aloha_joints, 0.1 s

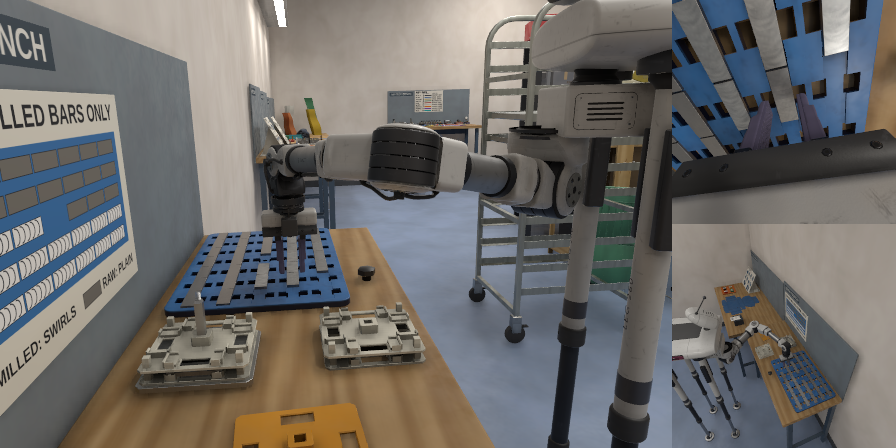R joints -52 103 93 106 78 84 21, 727 -13 44, -1 0 -100, -96 -27 1, 31. Torso joints 578. Base. Camera 462 926 377, 17 -95 -24, -99 -17 -3
[-0.899, 1.805, 1.620, 1.845, 1.354, 1.467, 0.374, 0.28, 0.578, 0.000, 0.000, 0.000]

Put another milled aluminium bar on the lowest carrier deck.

[-0.897, 1.790, 1.640, 1.849, 1.374, 1.452, 0.371, 0.28, 0.578, 0.000, 0.000, 0.000]
